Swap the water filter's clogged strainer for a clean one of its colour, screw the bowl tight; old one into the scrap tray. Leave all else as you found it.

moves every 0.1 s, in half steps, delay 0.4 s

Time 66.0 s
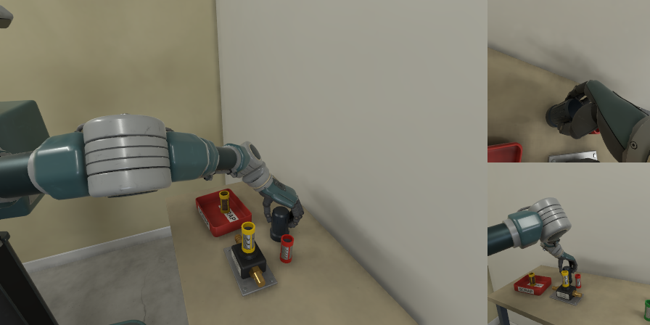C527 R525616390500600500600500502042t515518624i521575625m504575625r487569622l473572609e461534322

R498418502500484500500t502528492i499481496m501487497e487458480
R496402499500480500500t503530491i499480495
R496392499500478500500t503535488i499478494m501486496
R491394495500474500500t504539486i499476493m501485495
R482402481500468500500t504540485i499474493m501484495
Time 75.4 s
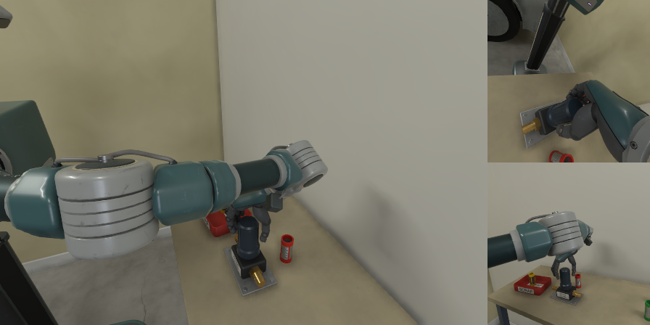C527 R501603362500600501404500526058t515510624i521583626m504583625r487582622l473584609e461542313

R500498502500386500500
R498498502500388500500
R498498502500388500500
R500498502500388500500e490460482
R497498504500388500500
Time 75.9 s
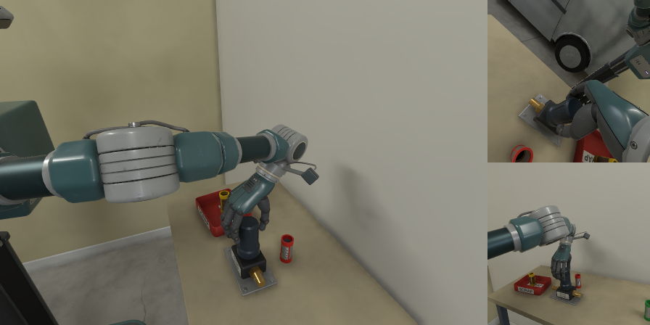C527 R502603362500600500424500434056t515511624i521582626m504582625r487582622l473584609e462536327

R497498506500388500500
R495500503500388500500
R497500504500388500500e484484429
R495500503500390500500
R495498503500390500500
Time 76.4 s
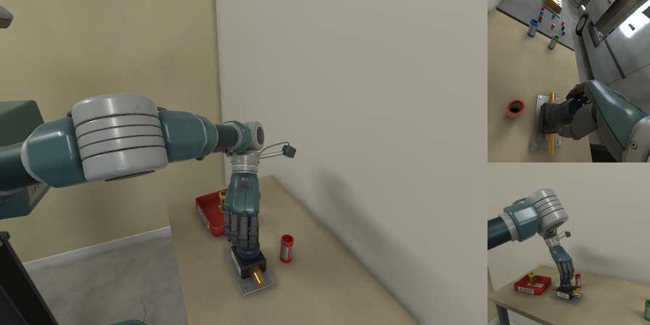C527 R502603362500600500512500401056t515511624i521582626m504582625r487582622l473584609e459527321

R495498503500388500500
R495498503500388500500
R496500501502388500500
R496500499502390500500
R496500499502400500500
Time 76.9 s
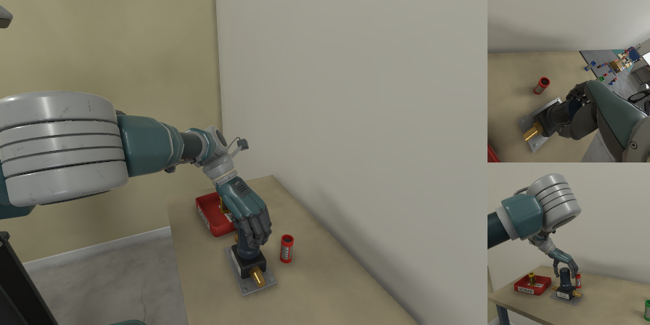C527 R502603363500600500589500454056t515511624i521582626m504582625r487582622l473584609e454524301

R496498499500410500500
R498498502500418500500
R500498500502426500500
R500498500502442500500
R498498500502468498500
